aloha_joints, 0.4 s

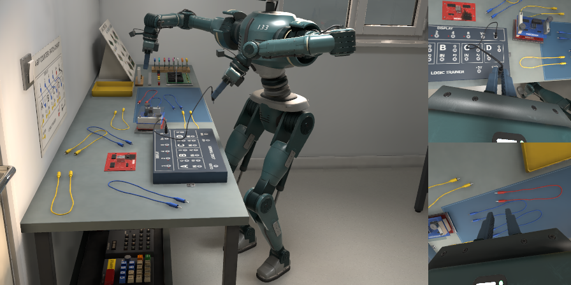R joints 123 86 -119 116 -94 90 -117, 384 -430 185, 13 -9 -99, -57 -82 0, 26. L joints 116 64 -118 128 -98 45 -157, 438 165 196, 42 -42 -80, -71 -71 0, 10. Torso joints 384. Base. Camera 1437 1415 628, -58 -73 -36, -79 61 4
[2.019, 1.123, -2.067, 2.242, -1.710, 0.781, -2.746, 0.09, 2.153, 1.509, -2.069, 2.018, -1.645, 1.563, -2.036, 0.23, 0.384, 0.000, 0.000, 0.000]

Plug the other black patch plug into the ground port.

[1.951, 1.157, -2.089, 2.258, -1.839, 0.692, -2.709, 0.00, 2.153, 1.509, -2.069, 2.019, -1.646, 1.563, -2.036, 0.23, 0.384, 0.000, 0.000, 0.000]
